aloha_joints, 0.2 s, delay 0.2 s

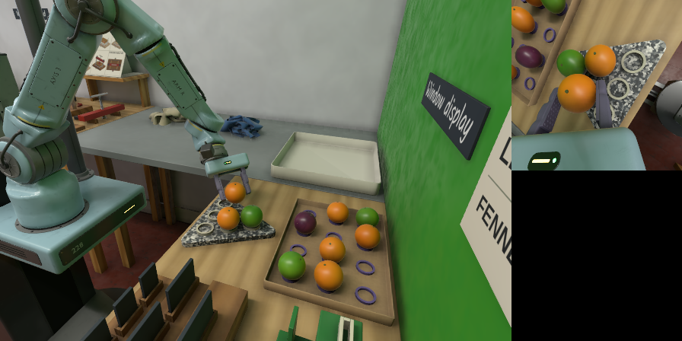R joints -5 33 30 123 -104 69 -45, 523 103 75, 51 -49 -71, -78 -61 -13, 50. Torso joints 474. Base. Camera 773 -408 426, -29 85 -45, 94 33 2
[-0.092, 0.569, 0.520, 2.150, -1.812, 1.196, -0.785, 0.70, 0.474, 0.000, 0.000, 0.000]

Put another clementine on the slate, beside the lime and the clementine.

[-0.097, 0.591, 0.511, 2.144, -1.831, 1.194, -0.768, 0.68, 0.474, 0.000, 0.000, 0.000]
